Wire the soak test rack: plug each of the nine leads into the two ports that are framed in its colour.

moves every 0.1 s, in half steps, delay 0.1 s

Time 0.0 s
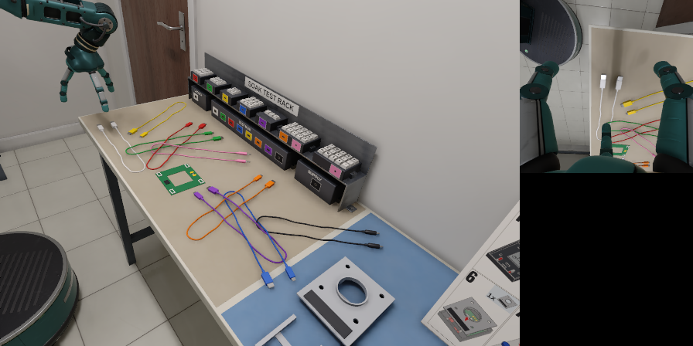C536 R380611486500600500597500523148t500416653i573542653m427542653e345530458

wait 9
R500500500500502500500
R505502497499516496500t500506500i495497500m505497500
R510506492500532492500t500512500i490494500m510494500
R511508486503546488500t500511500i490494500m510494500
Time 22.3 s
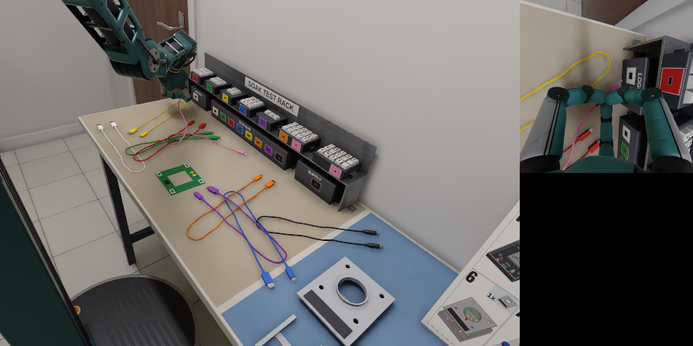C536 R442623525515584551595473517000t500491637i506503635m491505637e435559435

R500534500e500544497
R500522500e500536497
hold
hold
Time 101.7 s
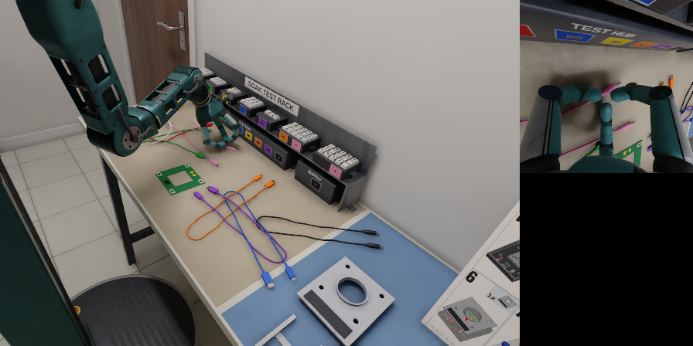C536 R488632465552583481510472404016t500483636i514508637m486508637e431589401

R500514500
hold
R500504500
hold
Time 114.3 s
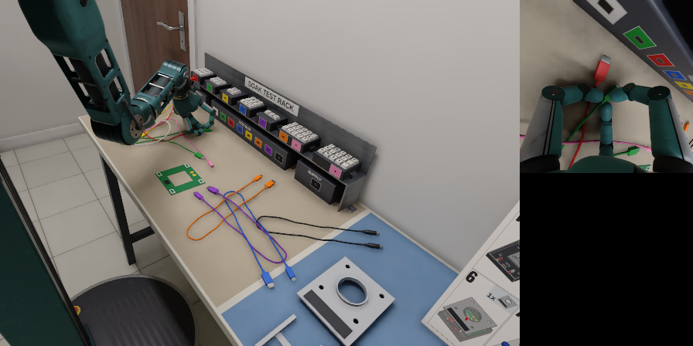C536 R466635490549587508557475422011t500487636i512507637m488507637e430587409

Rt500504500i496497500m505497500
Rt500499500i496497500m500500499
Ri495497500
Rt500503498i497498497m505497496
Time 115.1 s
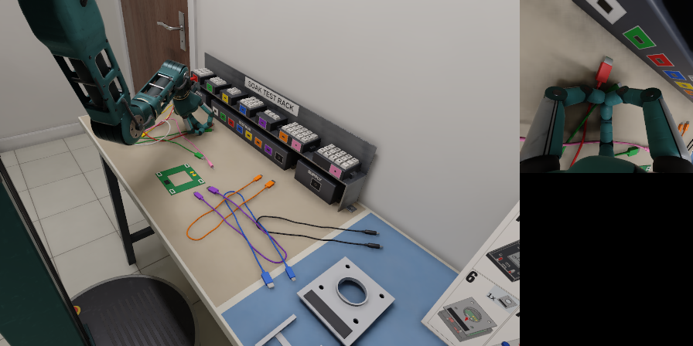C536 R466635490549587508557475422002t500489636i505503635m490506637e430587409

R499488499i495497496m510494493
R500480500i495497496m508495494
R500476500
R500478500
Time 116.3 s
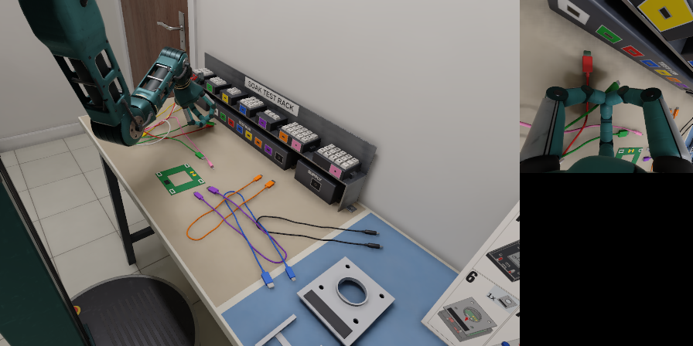C536 R469624485549587503548476415000t500490636i505503635m491505637e430587408

R538506428499548501500m509495494
R535530434499544501500m508495494
R527544451499532501500
R516546471500518500500
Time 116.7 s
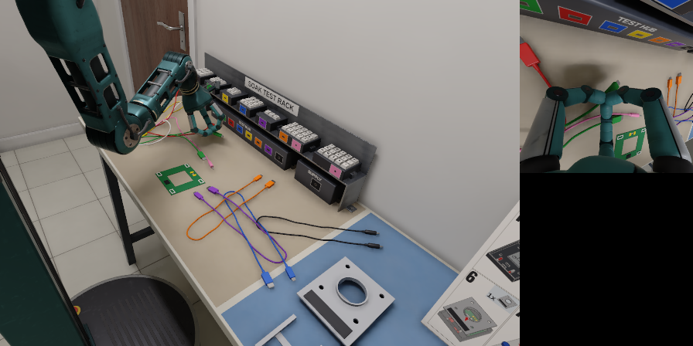C536 R476627470546588487518476404000t500490636i505503635m491505637e429588402

R505540489500508500500
R501530496
R500516500
hold
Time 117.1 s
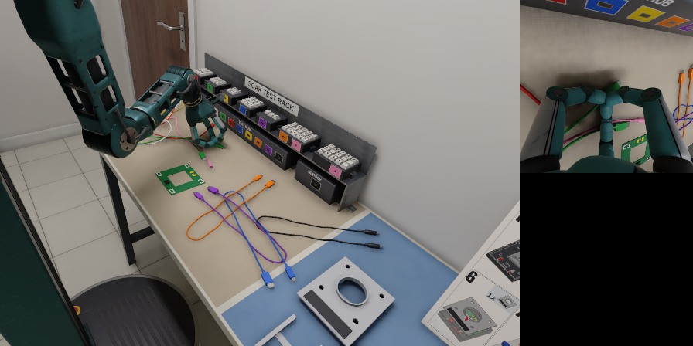C536 R478634467545588484512476404000t500490636i505503635m491505637e429589399

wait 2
Rt500505497i496498497m507496495
Rt500500498i501501499m502499497
Rt500495500i507504501m496502499
Rt500493501i509505502m494503500
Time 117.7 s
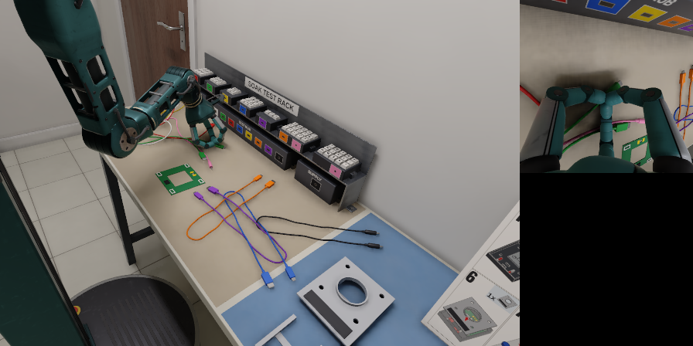C536 R478634467545588484513476404001t500490636i505503635m491505637e429589399

Rt500494501
hold
hold
hold
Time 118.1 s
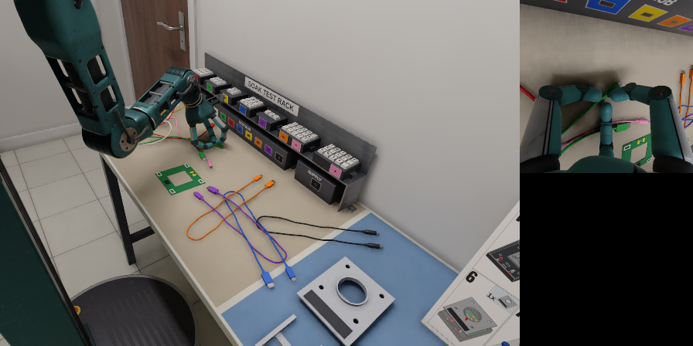C536 R478635467545588484513476404017t500483636i514508637m486508637e429589399

R500498500
R500494500
R500488500
R500478500
R500476500
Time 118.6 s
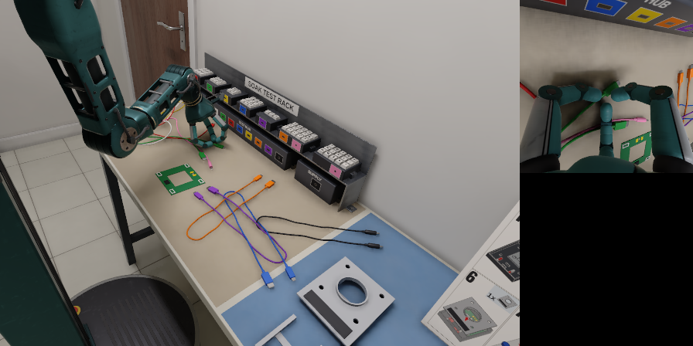C536 R478633467545588484513476404017t500483636i514508637m486508637e429589399

R500482500
R500488500
hold
hold
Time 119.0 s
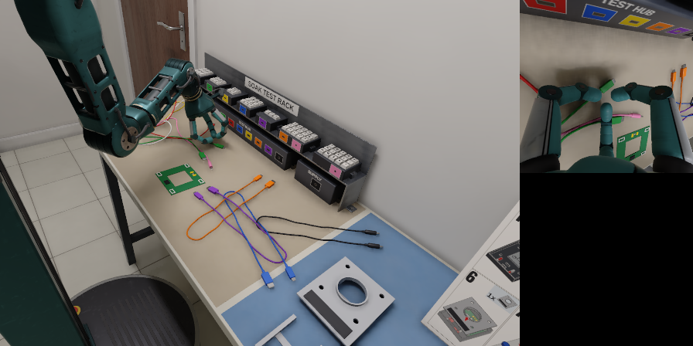C536 R478629467545588484513476404017t500483636i514508637m486508637e429589400

hold
R497480506501484499500
R493462513500468497500
R490464519499452499500
R489476523500442500500
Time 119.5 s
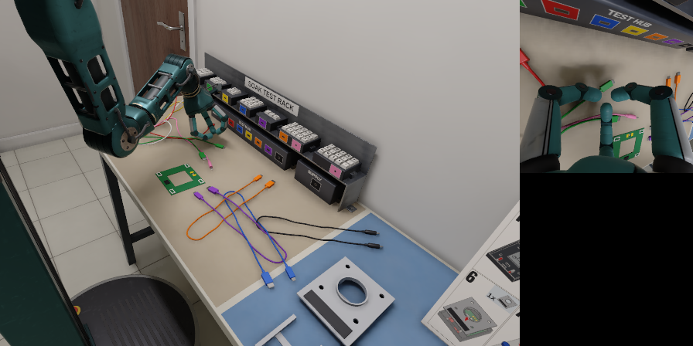C536 R477625469547588490523476406017t500483636i514508637m486508637e429589400

R488488524501438499500
R488496524501438499500
R489500523501438499500
R491500524501438499500
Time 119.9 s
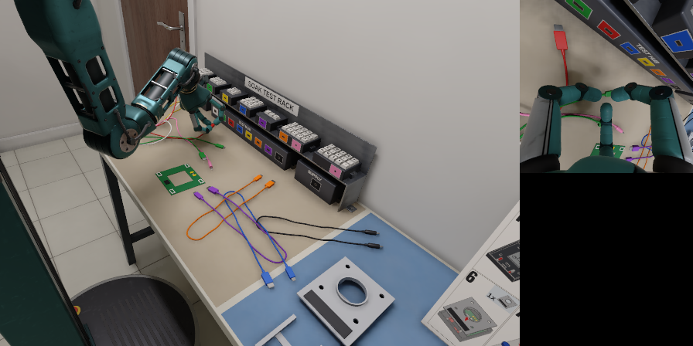C536 R474622474548587512562476425017t500483636i514508637m486508637e430589399

R489500526500438497500
R489500526500436497500
R491500524500436500500
R491502524500438500500
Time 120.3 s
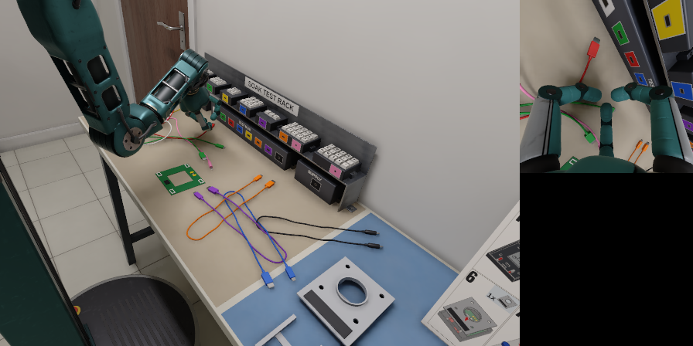C536 R472622480539586533589475461017t500483636i514508637m486508637e432588401

R492510523501446499500
R493522519501454499500
R495528514500466500500
R496528510500476500500
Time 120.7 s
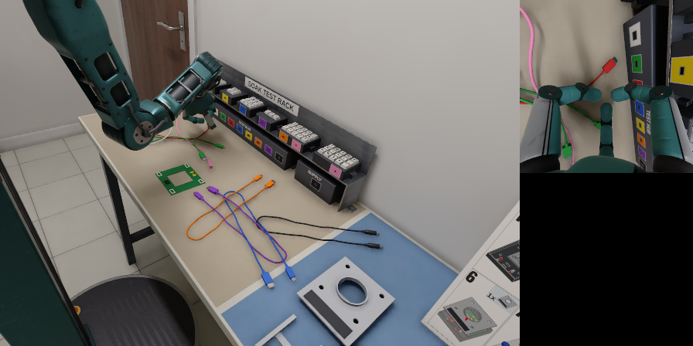C536 R469624485523586547597474500017t500483636i514508637m486508637e437587406

R499520504
hold
R500500500499500499500
hold
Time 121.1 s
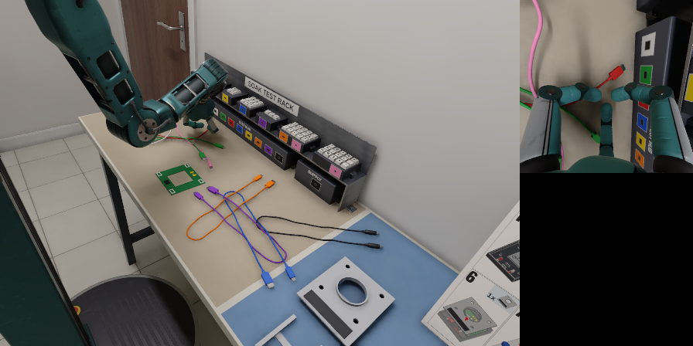C536 R469628487517586549596474511017t500483636i514508637m486508637e438586407

R500498500500500500500
R500500503
R502504510
R503508523
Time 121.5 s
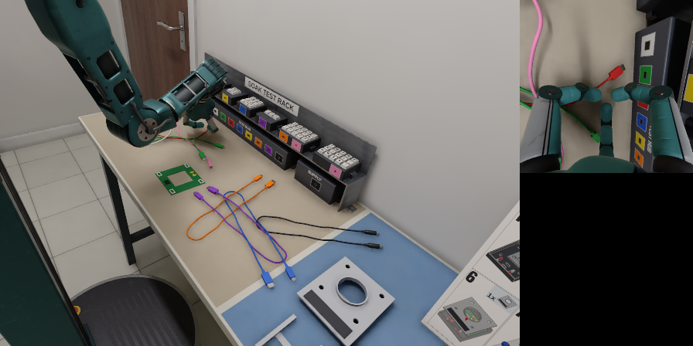C536 R469628487518586548596474511017t500483636i514508637m486508637e438586408

R505512535500502500500
R507516542
R506518534
R503518520
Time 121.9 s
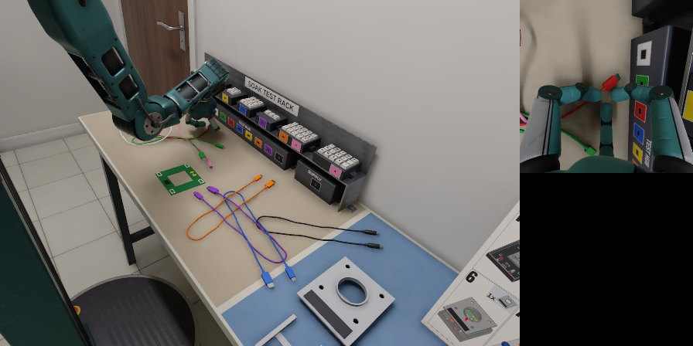C536 R470631494518586548596474510017t500483636i514508637m486508637e441584413

R500518508503500500500
R500514503
R500510500
R500504500
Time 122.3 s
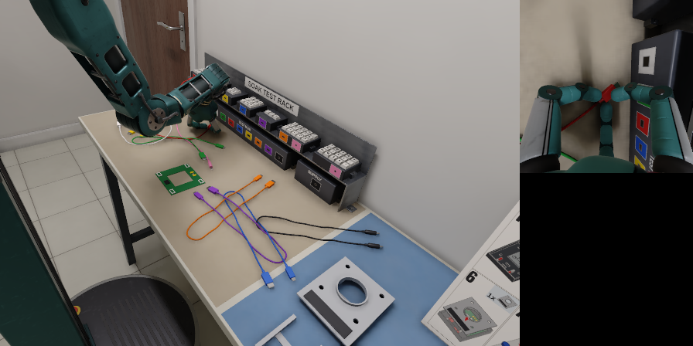C536 R470634497518585549596474510017t500483636i514508637m486508636e441583414

hold
hold
R500504500t500505500i495497499m504498500
hold
Rt500505500i495497500
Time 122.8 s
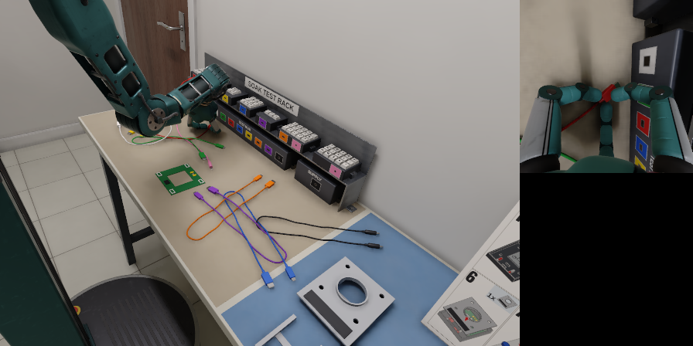C536 R470635497519585549596474510015t500484636i513508637m487508636e441583414

Rt500505500i496498500m504498500
R499504501i496498500m504498500
Rt500505500i496497500m504498500
Rt500502498i498499498m502499498
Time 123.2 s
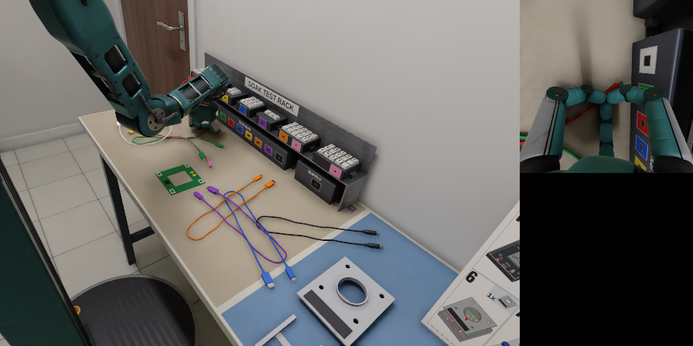C536 R470635497518585549596474510004t500490637i508505636m490506637e441583414

Rt500506496i494496495m507496495
Rt500509494i490494492m511494492
R500502500t500509494m512493492
R500496500m512493491
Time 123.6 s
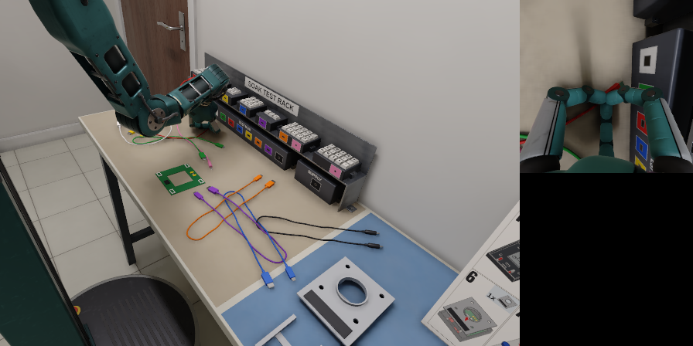C536 R470635497518585549596474510001t500491637i506503635m491505637e441583414

R500488500i490494492
R500480500t500508494i492495493m510494492
R500476500t500507495i493496495m508495493
R500478500
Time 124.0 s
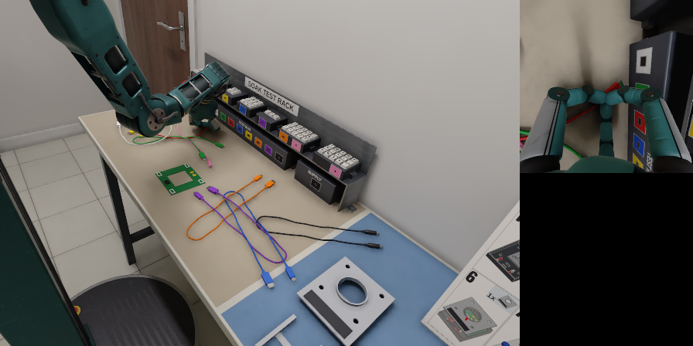C536 R470633497518585549596474510000t500491637i506503636m491505637e441583414

R500484500
R500492500
hold
hold
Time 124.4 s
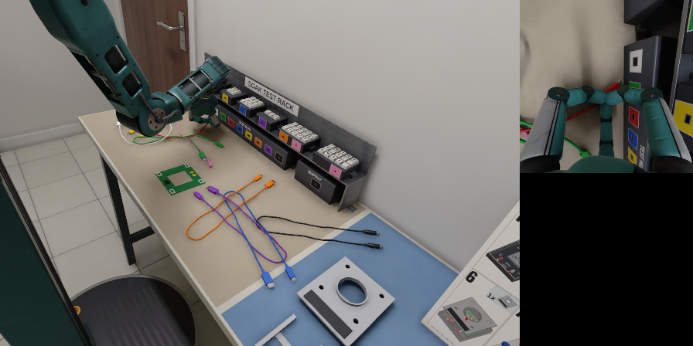C536 R470629496518585549596474510000t500491637i506503636m491505637e441583415

R504498490503514497500
R511496477507528496500
R516496466511540494500
R520496461514546491500
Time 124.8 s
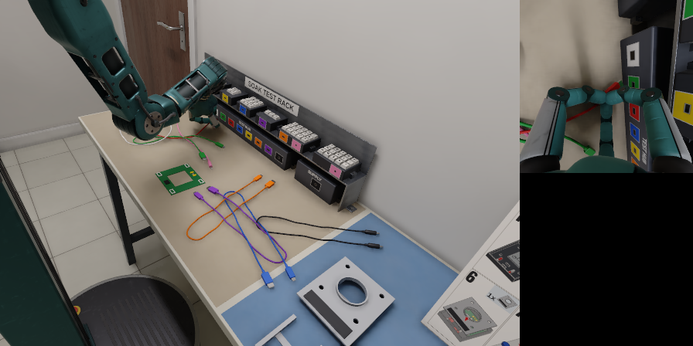C536 R471629494524584549596472499000t500491637i506503636m491505637e439585411

R518496464514544491500
R516496471511538491500
R518500490506524494500
R521504507503510497500
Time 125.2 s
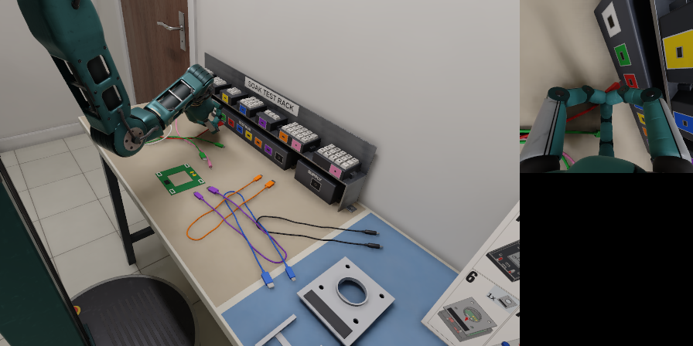C536 R476627487544577545589468467000t500491637i506503636m491505637e432589400

R516502510
hold
R500500500
hold
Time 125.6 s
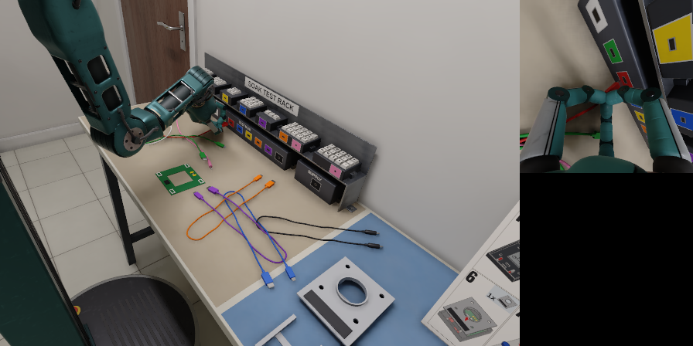C536 R479628488547576544587468462000t500491637i506503636m491505637e432588400

hold
R503500503
R506502506
R509502505
